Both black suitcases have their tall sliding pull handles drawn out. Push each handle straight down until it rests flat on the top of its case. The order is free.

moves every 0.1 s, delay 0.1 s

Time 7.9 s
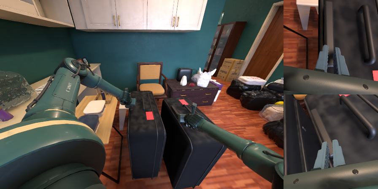C529 R571614379509559580599500489015e579558265 L479614413510576564599500484017e434523338

R498453481500500500540 L498454481499500500540e480469480
R497454474500500500540 L498456474499500500540e475474477
R496457468500500500540 L496459467500500500540e472479475
R496462463500500500540 L495464462500501500540e472481473
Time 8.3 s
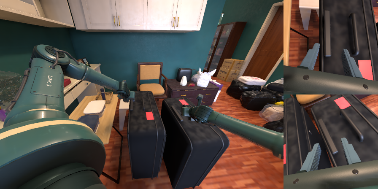C529 R571595370509559580599499489051e592545259 L478595405510577563599499485053e426512331

R496467461500500500540 L495468460500501500540
R496475464499500501540 L495475464500500501540
R496482470499500501537 L495482470500500501534
R498490479 L496489479
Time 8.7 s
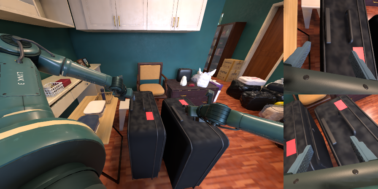C529 R569583355509559580599500489087e604536250 L475583389511576564599500484089e415506320

R499495487e506492492 L497494487
R499498495 L499498494499499500500
hold
R500501500
